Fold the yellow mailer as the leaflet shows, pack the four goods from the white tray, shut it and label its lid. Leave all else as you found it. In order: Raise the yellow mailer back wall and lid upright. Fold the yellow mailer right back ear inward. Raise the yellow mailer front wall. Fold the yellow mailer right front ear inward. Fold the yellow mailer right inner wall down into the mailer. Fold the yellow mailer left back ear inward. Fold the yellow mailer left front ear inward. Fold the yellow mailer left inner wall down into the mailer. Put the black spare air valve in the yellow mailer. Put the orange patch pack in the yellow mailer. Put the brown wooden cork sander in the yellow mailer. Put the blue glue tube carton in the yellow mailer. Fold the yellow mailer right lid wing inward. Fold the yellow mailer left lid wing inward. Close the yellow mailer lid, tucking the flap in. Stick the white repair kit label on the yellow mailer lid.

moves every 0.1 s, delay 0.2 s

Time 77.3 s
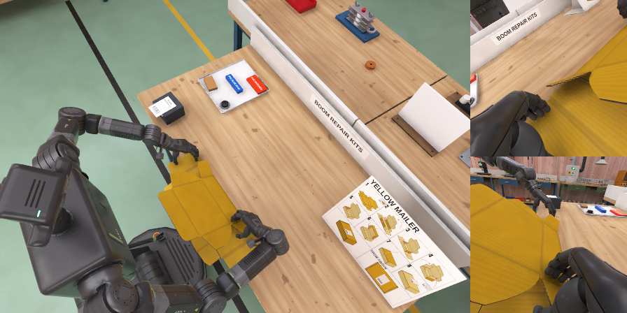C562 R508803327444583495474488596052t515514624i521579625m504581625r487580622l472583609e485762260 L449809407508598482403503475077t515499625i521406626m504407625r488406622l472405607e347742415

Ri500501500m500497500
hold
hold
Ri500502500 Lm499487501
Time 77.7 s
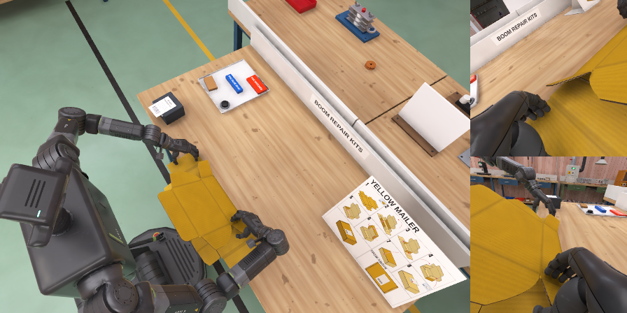C562 R508803327444583495474488596052t515514624i521579626m504581625r487580622l472583609e485762260 L449809407508598482403504475078t515500624i521406626m504407625r488406622l472405607e347742415

Rm500496500
Lm498487500
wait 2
Ri500499500
Rm500496501
hold
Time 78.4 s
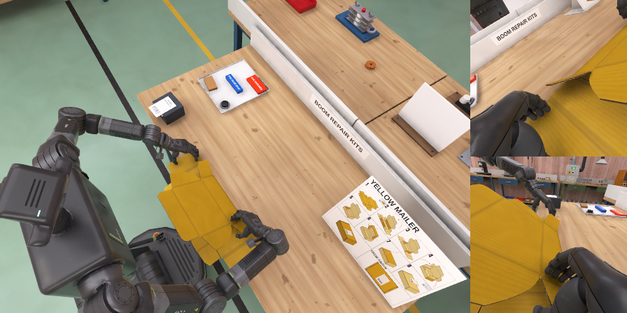C562 R508803327445583495474488596052t515514624i521581626m504581625r487580622l472583609e485762260 L449809407508598482403503475079t515500624i521406626m504405625r488406622l472405607e347742415

Lm499489501
hold
Lm499491502
Rm500496500 Lt500502501m499492502
Lm499493502
Rm500496500 Lm499495502
hold
Lm500496501
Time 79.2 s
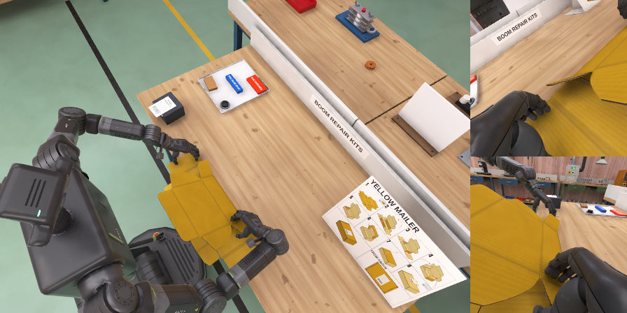C562 R508803327445583495474488596052t515514624i521580626m504581625r487580622l472583609e485762260 L449809407508598482403503475080t515500625i521406626m504403626r488406622l472405607e347742415

Lm500496501
Rm499495501 Lt499501499m500497501
hold
Lm499498501
Lm499499501
Rm500496500 Lt499500500m499500501
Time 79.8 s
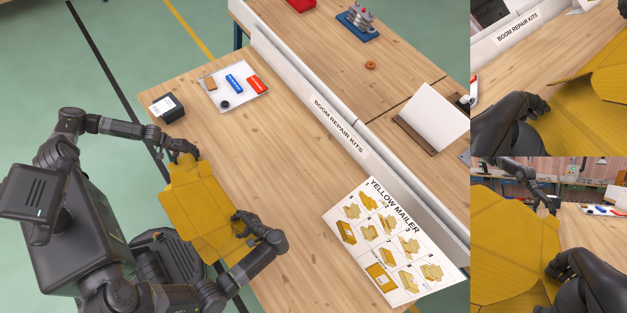C562 R508803327445583495474488596052t515514624i521580626m504580626r487580622l472583609e485762260 L449809407509598482403504475081t516501624i521406626m504403625r488406622l472405607e347742415

Lm500501501
hold
Lm500502501
Lt498499500
Lt498498500m500503502
hold
Lm499504502
Rm499496500 Lm499505502
Lt498497501
Lm500506502
Lt498496501
Lm500507502
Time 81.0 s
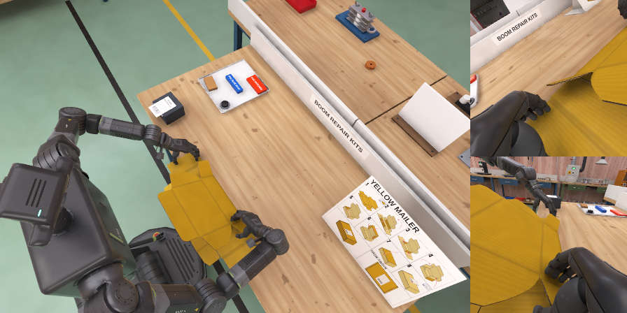C562 R508803327444583495474488596052t515514624i521580626m504580625r487580622l472583609e485762260 L449809407508598482403504475081t515501624i521406626m504404625r488406622l472405607e347742415

hold
Lm500508502
Lt497495500
Lm500509501
Lt497494500
Lm500510501
Lt497493501
hold
Lt497492501m500511501
hold
Lt497491501m500512501
hold
Lm500513501
Lt497490501
hold
Lm500514501
Lt497489501
Lm500515501
hold
R500500498501500502500 Lt496488500m500516501
R501492497505500506500
R502487496510501510500
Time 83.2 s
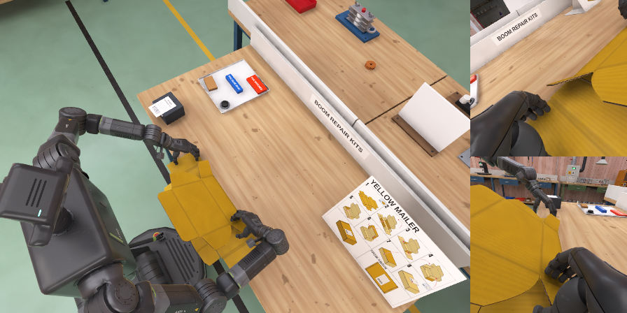C562 R508803327444583495474488596052t515514624i521580626m504580625r487580622l472583609e485762260 L450809407508598482403504475081t515502624i521406626m504404625r488406622l472405607e347742415

R504487497514501513500m501498500 Lt497488501m500516501
R505489498514503514500m501502500 Lt498488501
R505488499511506515500m501503500 Lm500516500
R505486500506510517500m500503500 Lt500489501
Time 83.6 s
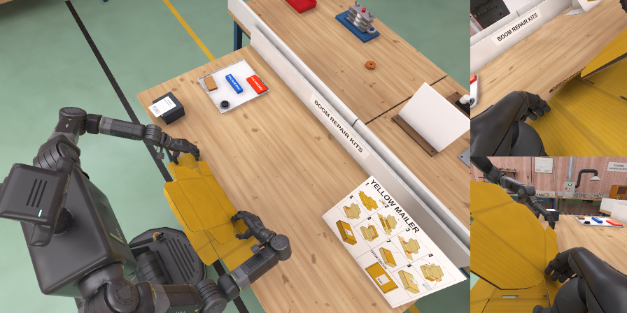C562 R508798326433574508478471593050t515514624i521580626m504577625r487580622l472583609e486762260 L450809407508598482403504475078t513499624i521406626m504406626r488406622l472405607e347742415

R504484500501513518500
R505484501498515518500
R506483502497516518500 Lt501490500
R507485503495515517500
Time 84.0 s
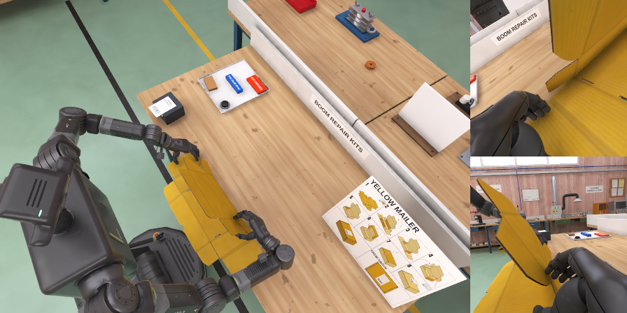C562 R510792326421556523500462592052t515514624i521580626m504580626r487580622l472583609e483764259 L450809407508598482403503475076t513499624i521406626m504409625r488406622l472405607e347742415

R507487504492515516500 Lm500512501
R507489505490515514500 Lt501491501m499511501
R507490505489516514500 Lt502491501m499510501
R507490506489516515500
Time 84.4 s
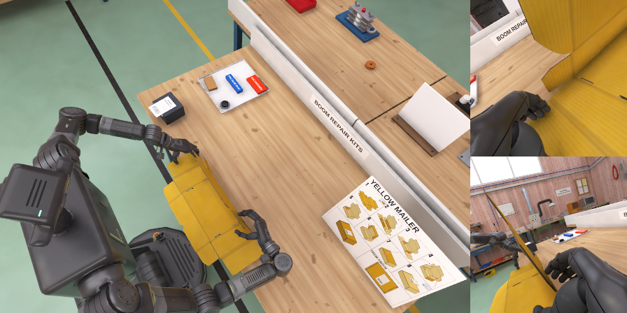C562 R512785328416540537527473592052t515514624i521580626m504580626r487580622l472583609e479768255 L450809407508598482403503475076t514499624i521406626m505409625r488406622l472405607e347742415

R508491506489516516500 Lm499509501
R508492507490515515500
R509494507491514514500 Lt503492501m499508501
R510495508491512513500 L495512497
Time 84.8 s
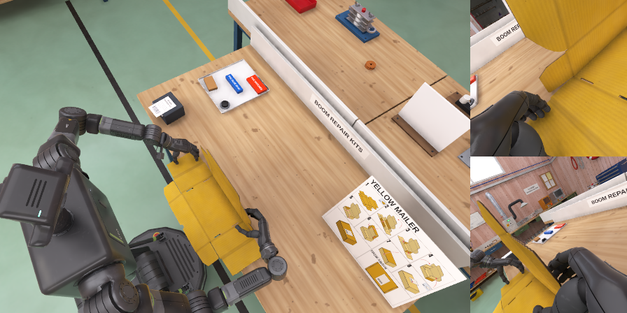C562 R515781330418531549550495586052t515514624i521580626m504580626r487580622l472583609e474770250 L450809407508598482403503476076t513499624i521406626m504409625r488406622l472405607e347742415

R511497509491509511500 L496505498m499507501
R512498510491506509500 L498497498t503493501m499507501
R513499510492505507500 L500490499t501499501
R510499507494504505500 L501488500t499506500m500504501
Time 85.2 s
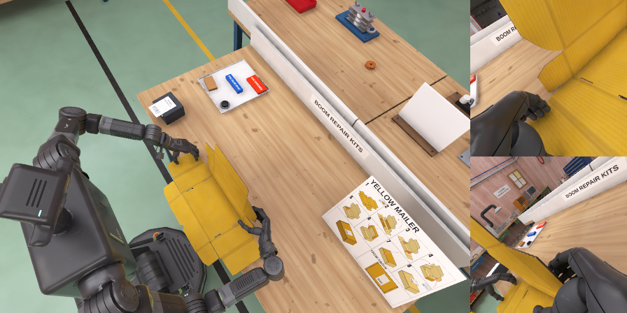C562 R519779334422524558562514577052t515514624i521580626m504580626r487580622l472583609e474770250 L449809407507598481403503476070t516493625i521406626m504409626r488406622l472405607e347741415

Lt499508499m500495499
Lm501492499
R499500499
L500499499
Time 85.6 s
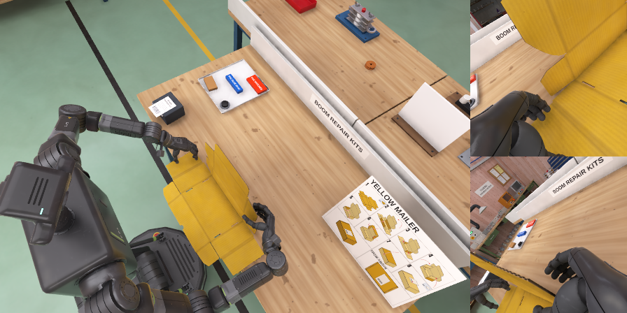C562 R522779336423524560564523573052t515514624i521580626m504580626r487580622l472583609e476769251 L449806407506598480403501475073t516498625i521406626m503412626r488406622l472405607e347740416

Lm500498500
hold
R499499499
R499499498
R499499498
hold
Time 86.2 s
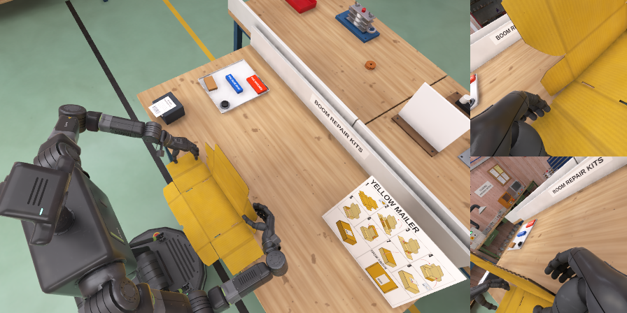C562 R522779336423524560564523573052t515514624i521580626m504580626r487580622l472583609e476769251 L449806407506598480403501475078t515499624i521406626m504407625r488406622l472405607e347740416

hold
hold
R504499490t500495500i500505500m500505500r500505500l501502501 L500491493501505500500t500506500i500495500m500494500r500494500l500496498
R509499480 L501483485502511499500t500508500i500492500m500492500r500492500l500494497
R512499474 L506482477504517499500i500494500r500493500
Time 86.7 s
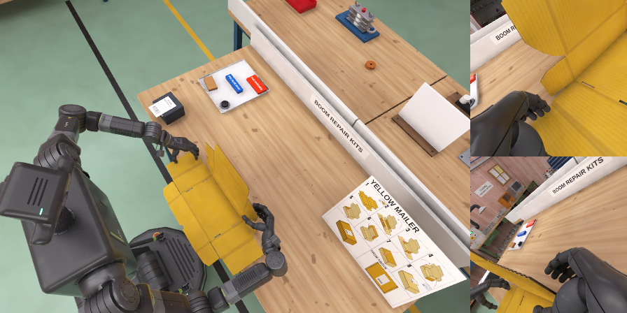C562 R522779336423524560564523573052t515513624i521580626m504580626r487581622l472583609e476769250 L449806407506598480403501476078t515500624i521406626m504406625r488406622l472405607e347740416

R512500473500500501500l500503500 L511487471506521499500
R512500474 L515491468507523498500
R513500476500501500500 L516493467506524498500
R513504480500501498500 L517495469506524498500
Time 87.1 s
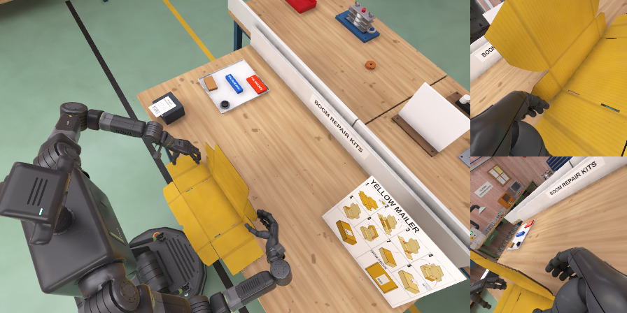C562 R526779326423524560564523573061t515509624i521585626m504585625r487585622l473587610e478767246 L452800398503599486400503500094t515507624i521399626m504399625r488398622l472400605e352740418

R514507485501502497500 L519496469506525497500
R516514493501503495500 L521498470507524497500
R518519500501505492500 L523500470507524496500
R519523506502506491500 L525501471506524496500
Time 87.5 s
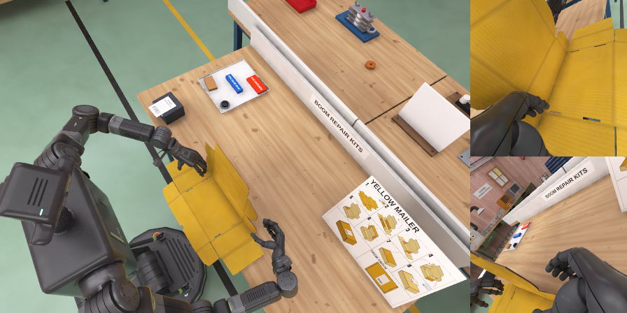C562 R532781319425525562566521572061t515509624i521585626m504585625r487585622l473588610e480766244 L460799386502600494406504533094t515508624i521399626m504399625r488398622l472400605e363744417

R520524508502507490500 L526503472506523496500
R519525509502507490500 L526503471506523495500
R518524509502506490500 L526505471507523495500
R513521510501505492500 L525506474506522495500
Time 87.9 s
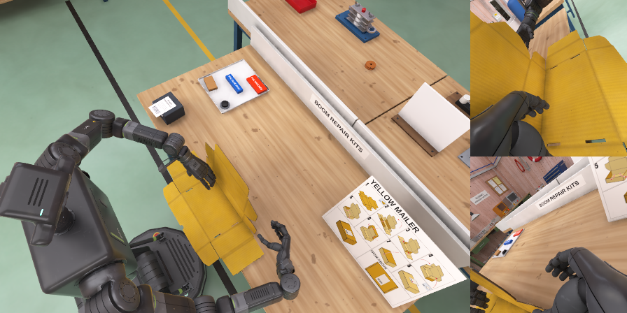C562 R541791322434532568574511566061t515509624i521585626m504585625r487585622l473588610e482765250 L470800375506600502422504562094t515508624i521399626m504399625r488398622l472400605e378749414

R507516511501504493500 L523510479505519496500
R499510512501503495500 L516517489503512498500
R492506514 L510522498
R488503514 L504522502
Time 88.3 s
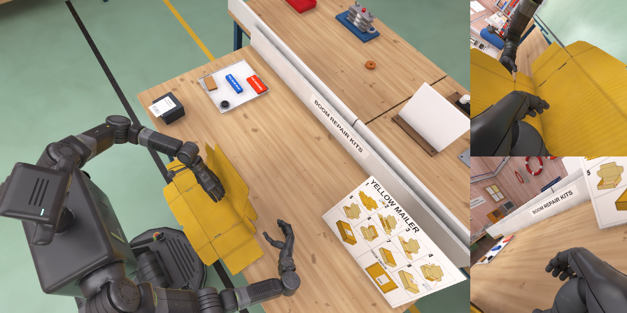C562 R546799326442537573579501562061t515509624i521585626m504585625r487585622l473588610e483765255 L481803366513599507443502582094t515508624i521399626m504399625r488398622l472400605e392751410

R486502515 L501518501500500499500
R486502514 L499515500e500502497
R487502513 L498515502
R492501510 L497516503
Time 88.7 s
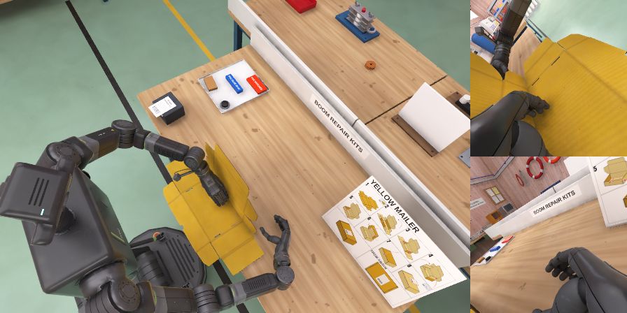C562 R541801332443537574579500561061t515509624i521585626m504585625r487585622l473588610e479767257 L484810366514599507445502583096t515510624i521399626m504399625r488398622l472400605e393753408

Lt500496501
Li500499499
L498516503t500495501
Lt500495502
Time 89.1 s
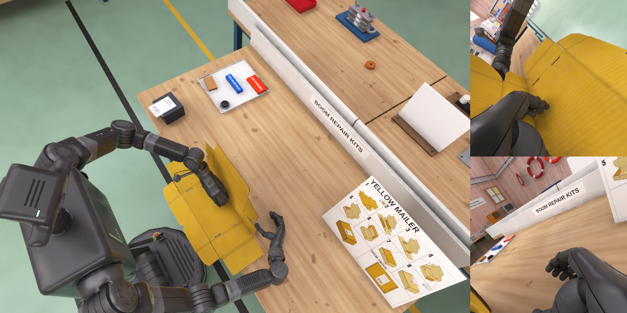C562 R538801334444537574579499561061t515509624i521585626m504585625r487585622l473588610e477768258 L484810365515599507445502583096t515510623i521399626m504399625r488398622l472400605e393753408

Lt500494502m500499500
hold
R503501502 Lt500493502
R504501502 Lt500493502
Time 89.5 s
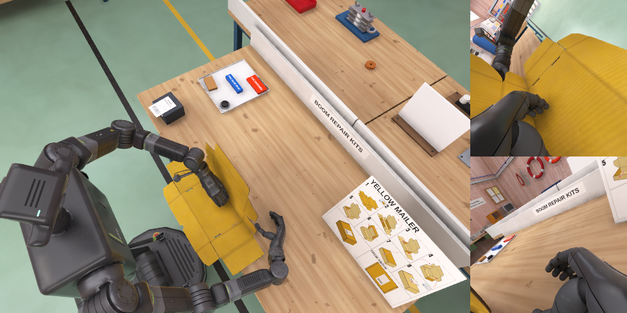C562 R538801334443537574579499561061t515509624i521585626m504585625r487585622l473588610e477768258 L484810365515599507445502583096t515510624i521399625m504399625r488398622l472400605e393753408

Li501499500
Lt500492502
Lm501499500
hold
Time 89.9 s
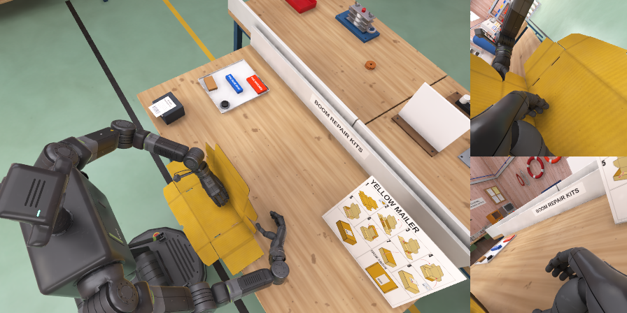C562 R539801335443537574579499561061t515509624i521585626m504585625r487585622l473588610e478768258 L484810365515599507445502583096t515510624i521398625m504399625r488398622l472400605e393753408

R499501500 Lt500491502i500500501
R493500494 Lm500499500
R486500489
R482499488e479512479 Lt500490502
R480499493
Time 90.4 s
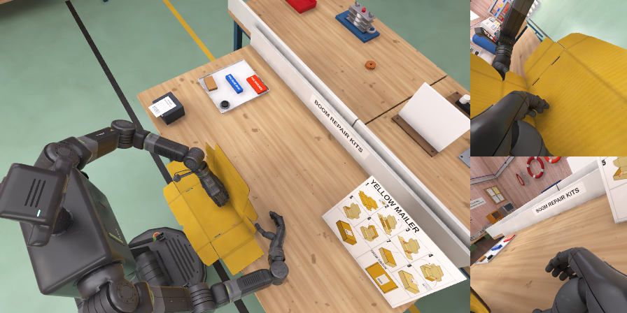C562 R537801333444537574579500561061t515509624i521585626m504585625r487585622l473588610e474770255 L484810366515599508445502583096t515510624i521398626m504398625r488398622l472400605e393753408

R479500498 Lt500489502
R478500503
R478500507t501499500
R480500509t501498500 Lt500488503
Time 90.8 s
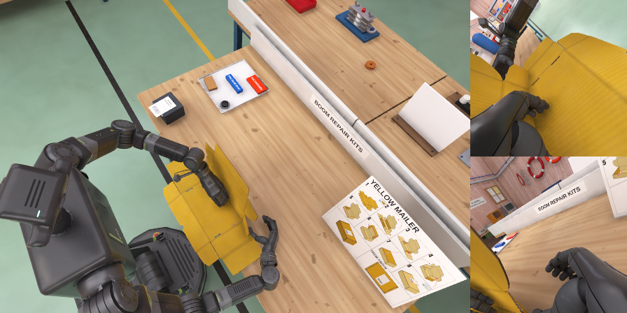C562 R528801330444538573579499561061t514509624i521585626m504585625r487585622l473588610e466774249 L483810366515599508445502583096t515510624i521398626m504398625r488398622l473400605e393753408

R489501507 Lm500500501
Lt500487503
Rt501498500 L498516502i501501500
Ll499498499
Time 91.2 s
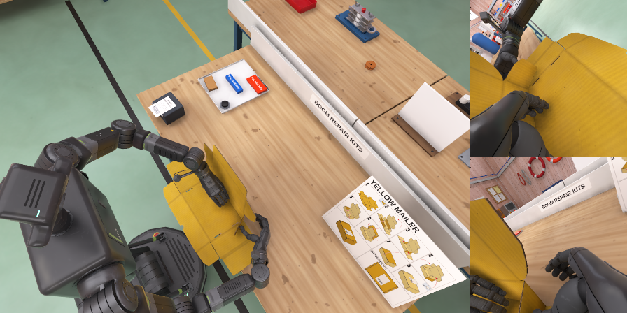C562 R522801332443537573579499561061t515509624i521585626m504585625r487585622l473588610e462776248 L483810366515599508445502583096t515509624i521398625m504398625r488398622l473400605e394753408

R501500501t501500500m500499500r500499500l500501500
R496500503t500507500i500494500m500493500r500494500l500495500 Lt500486503
R489500506t500512500i500489500m500488500r500488500l500490500
R484501509t500512500i500489500m500488500r500488500
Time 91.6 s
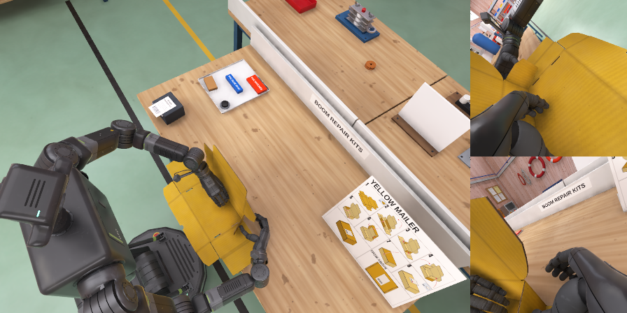C562 R522801332443537573579499561061t515509624i521585626m504585626r487585622l473589609e461776248 L483810366515599508445502583096t515509624i521398625m504398625r488398622l472399604e393753408

R485501510t500511500i500488500m500487500r500488500 Li501502501
R487501511500501500500t500510500i500487500m500487500r500487500l499495499 Lt500485503l500501500
R490501511t500509500i500488500m500492500r500492500l500490500 Lt500485502
R492501510t500510500i500493500m500494500r500494499l500489500 Lt500488502
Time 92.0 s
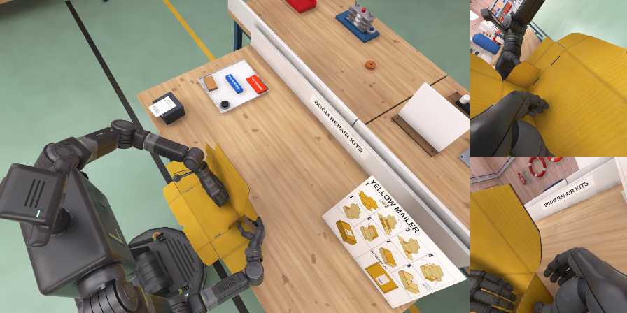C562 R515801335443537573579499561033t515522624i521571626m504569626r487570622l473578610e456778248 L483810366515599508445502583096t515509624i521398625m504398625r488398622l472398604e393753408

R493501510t501502499i500498499m500499499r500496500l500488500 Lt500492502i500502500m500502500
R493501510t502505498i500496498m500498499 Lt500489503i500505501m500503500
R493501511t502509497i499493497m500497498r500498499e499500498 Lt500490503i500504501
R494501511r500496498e502499496 Lt500491502m500501500
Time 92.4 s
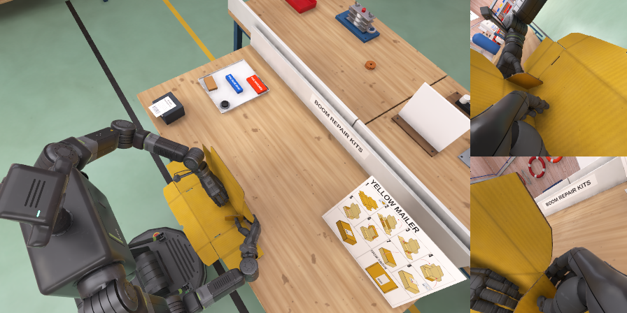C562 R512801338444538574580499560021t514528624i521564626m504564626r487563622l472564610e454779249 L484810365515599508445502583096t515510624i521399625m504399625r488398622l474402605e393753408

R496501511t502508498i500491498m500493498r501496498l500497500e504499497 Lt500488502i500505501m500501500
R496501511t501505499r501497499e503499501 Lt500490503i501503501
R497501511i500492498l500497500 Lt501488503i501504501
R498501510t500503499m501495499l500497500 Lt501490503i501503501
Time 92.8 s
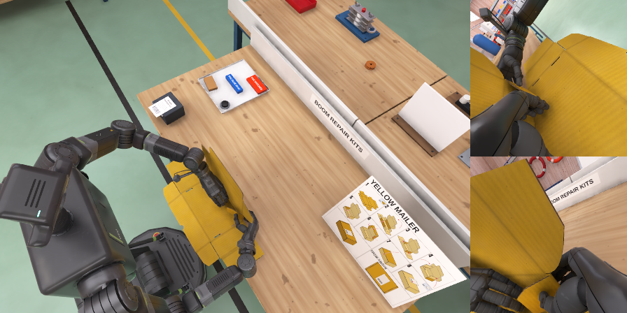C562 R511801342444538574580499560009t515536622i521560624m504560624r488560621l472560610e455778248 L483810365515599507445502583096t514511623i520399626m504401625r488398622l474402606e393753408

R499501510i500493498r500501500 Lt501492502i501502500m500500501
R500501508t500503499i500495499 Lt501489503i501504501
R500501508l500499500 Lt501491502i501503500
R500501507t501505499 Lt501492502i501503501
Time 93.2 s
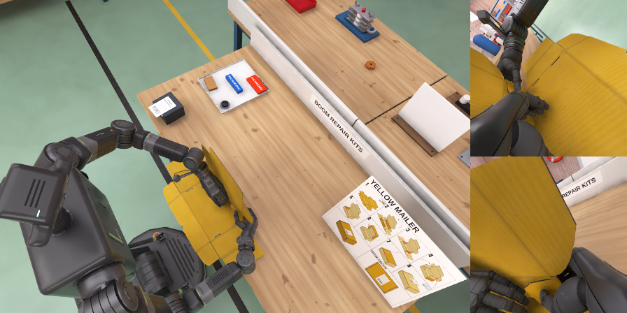C562 R510801345444538574580499560005t515536622i521556624m504557624r488559620l473557610e456778249 L483810365515599507445503584095t514510624i520399625m504401625r488398622l474402606e393753408

Rt501506499l500499500 Li501502501m500499500
Rm500499500 Lt501490502i500503501
Rt501504499r500501501l500499500 Lt500492502i500502500
R500501504t500503500i500497500l500499500 Lt500493502
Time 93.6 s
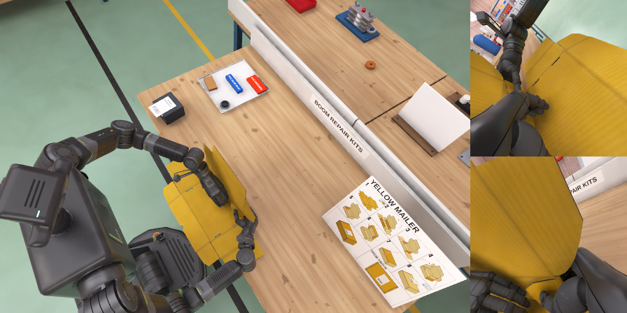C562 R510801346444537574580499561005t514536622i521556624m505556624r488560621l473556610e456778250 L484810365515599507445503583096t515511623i520399626m504401625r488398622l473402606e393753408

Rt500501500i500498500m500499500 Lt501494502i501501500
Rt500500501i500499500m500500501
Rt500499500
Rt500499500i500501500
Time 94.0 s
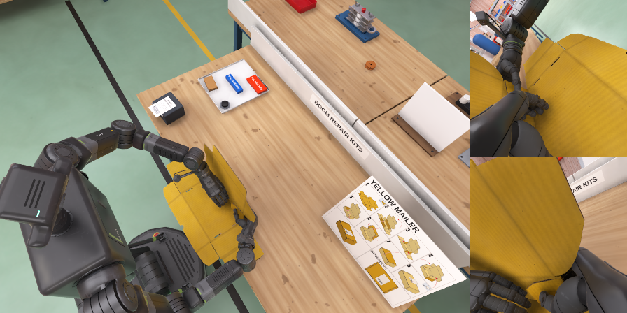C562 R510801346444537574580499561006t514535623i521556625m504556624r488561622l473555610e456778250 L484810365515599507445503583096t515511624i520399625m504401625r488398622l473402606e393753408

Lt501488502i500506501m500502500r500507500l499502501
R501501500t500501500i500499500 Lt501472504i500514503m500507501
R501501499t500501500i500499500m500501500r500501500l500501500 Lt502454501i500523503m500512500
R502501497t500499500i500501500m500502500r500502500l500502500 Lt503445498i500528502m500514500
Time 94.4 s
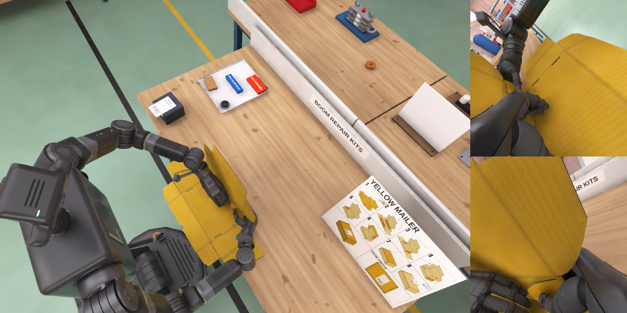C562 R510801346444537574579499561009t514533623i521558625m504556625r488561622l473555610e456778251 L484810365515599507445502583096t514511623i520399625m504401625r488402622l473404606e393753408

R503501495t500498500i500502500r500503500l500503500 Lr500501500l499500500
R505501492t500497500i500502499m500502499r500503500l500503500 Lt505453494i500525500m500506500
R507501489t500493500i500507499m500509499r500507500l499509500 Li500520499m500504500
R508501487t501486500i500514499m500516499r500511500l500513500 Lt507478494i500517499
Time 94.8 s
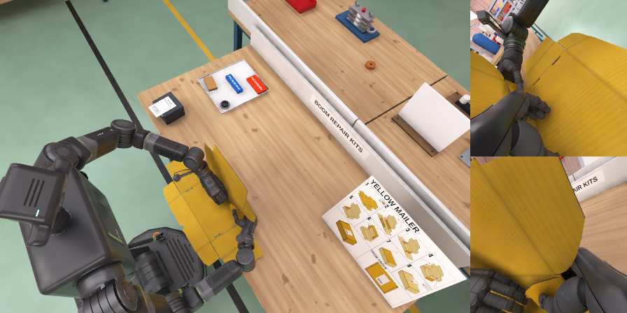C562 R510801345444538574579499561014t514531624i521561626m504559625r488564622l473557610e456778249 L484809366515599508445501583058t510486626i520411627m504414625r488405622l474406607e394752408

R509500484t502479500i499521499m500519500r500515500l499517501 Lt501532502i502498499m500494500r500505500l499500500
R509500481t501478500i500519501m500518501r500517500l500521500 Lt499533504i502500499m500499500r500510500l500507501
R509500481i500514501m500514501r500515500l499520499 Lt499535503i503494499m500495500r500504500l500501501
R506500489t500494500r500509500l501513498 Lt499544501i503487499m500493500r500496500l499495498
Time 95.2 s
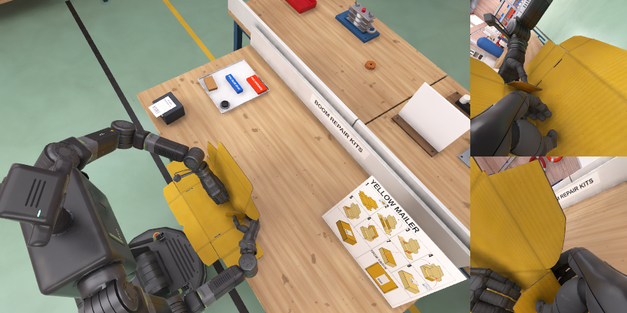C562 R513801339444538574580499561049t515514624i521578624m504577625r488577622l472574610e457777246 L485810364517598504445506584033t516464621i519417626m504414625r488408622l473408608e393753407

Rt500501500 Lt500548499i503485499r500493500l499493498
Rt500502500 Lt501552497i502487499l499494498
Lt503551494i499498500
Lt506544491i498503501
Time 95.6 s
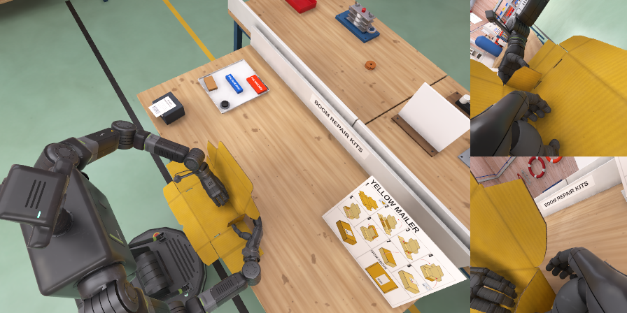C562 R515801334444537574580499561068t515504624i521588626m504588625r488589622l473590609e457777244 L485810364516598506445504584059t512480623i522405624m504407625r488407622l473408608e394753407

Lt507517495i499506501
R501500501 Lt500486504i499510502
Lt498474507i499512502m501504501
R501500500 L501500500500500500500t500473507i499514503
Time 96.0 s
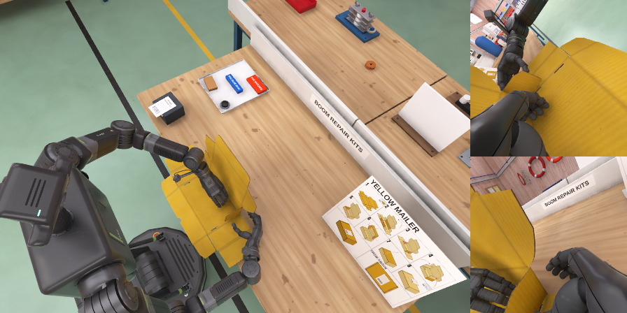C562 R514801335444538574579499561068t515505624i521588626m504588625r488589622l473590609e457777244 L484811365517598504446506584096t517526617i522398623m504404624r488406622l472405607e392754407

Lt501472505i499515503m500506502
Lt501474503i500512502m500503501
Lt501478501i500499500m499500500
Lt501481501i501495499m500499499
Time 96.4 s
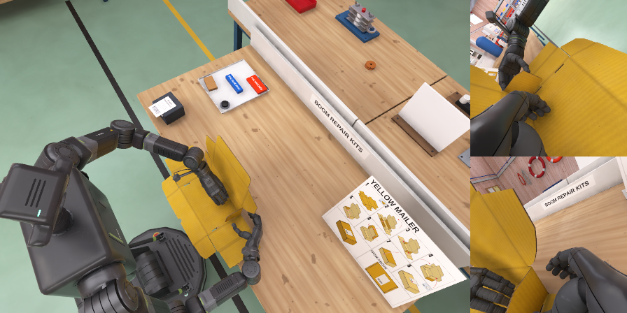C562 R515801335444537574579499561068t515505624i521588626m504588625r488589622l473590609e457777244 L484810365517598505445505584083t515508623i520412626m504408626r488406622l472405607e393753408

Lt502484501i501494499
hold
R502500497 L499508498t504489501
R505500486 L498516499498500501500
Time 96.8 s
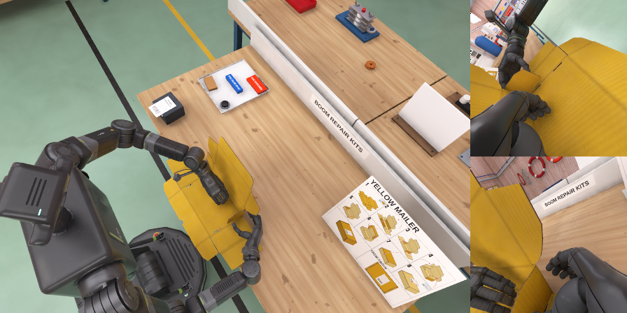C562 R515801335444537574579499561068t515505624i521588626m504588625r488589622l473590609e457777244 L484809365516598506445504584076t513498624i521408626m504407625r488406622l472405607e393753408

R509500472499499500500 L497524500498500502500
R512498463499499499500 L496525500498500502500t505489501
R512494462498499496500 L496523501
R504489468495499490500 L497515501t507489502
